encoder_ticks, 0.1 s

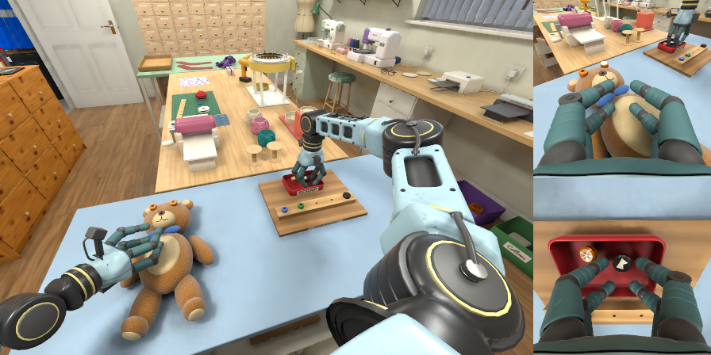R joints 98 73 -116 60 102 -78 102, 446 -589 38, -5 3 -100, -46 -89 0, 34, tips 19 -25 132, 19 25 131, -19 18 130, -19 -18 130. L joints 98 27 -124 101 119 12 66, 523 -86 118, 39 -85 -34, -91 -42 0, 19, tips 19 18 131, 19 -18 131, -19 -18 131, -19 18 131. Torso joints 643. Base. Head -44 39. Camera 115 -62 553, 55 -54 -64, -70 -72 0
3161,2876,725,2730,3213,1162,3209,34,19,-25,132,19,25,131,-19,18,130,-19,-18,130,3166,2359,634,3201,3397,2190,2794,19,19,18,131,19,-18,131,-19,-18,131,-19,18,131,643,0,0,2048,1545,2497

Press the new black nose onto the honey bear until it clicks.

3163,2877,725,2731,3212,1161,3210,32,19,-24,132,19,24,131,-19,23,131,-19,-23,131,3166,2359,634,3201,3396,2190,2794,20,19,18,131,19,-18,131,-19,-18,131,-19,18,131,643,0,0,2048,1546,2497
